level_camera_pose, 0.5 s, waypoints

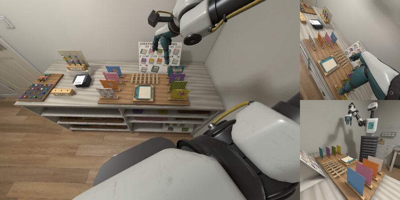R 50 262 440, 0 100 0, -42 0 91, 96, tips 15 -12 123, 23 106 124, 6 106 125, -10 40 66, -21 39 60. Base. Head -25 55. Camera 733, 0 82 57, 100 0 0
R512566360500600500458500591096t500500500i500500500m500500500r500500500l500500500 B500500500 E500500

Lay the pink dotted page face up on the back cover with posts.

B540417666
